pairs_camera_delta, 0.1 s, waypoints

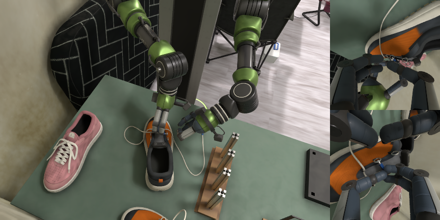R -23 80 778, -22 97 13, -11 11 -99, 0, tips 0 -5 129, 12 7 132, -12 4 130. L 48 65 775, -66 29 69, -49 53 -69, 6, tips 0 12 129, 12 -11 131, -12 -11 130. Base. Camera 790, 4 -56 -83

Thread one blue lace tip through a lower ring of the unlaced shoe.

R: position x=+10 y=+2 z=+7 rotation rx=+1.7 ry=+7.2 rz=-4.7 thumb thumb_x=+0 thumb_y=+4 thumb_z=-3 index index_x=+0 index_y=-5 index_z=-3 middle middle_x=+0 middle_y=-2 middle_z=-1 | L: position x=-1 y=+0 z=+0 rotation rx=-0.3 ry=+0.3 rz=+0.0 grip=+1 thumb thumb_x=+0 thumb_y=+1 thumb_z=+0 index index_x=+0 index_y=+0 index_z=+0 middle middle_x=+0 middle_y=+0 middle_z=+0 | base forward=+0 left=+0 turn_left=+0.0
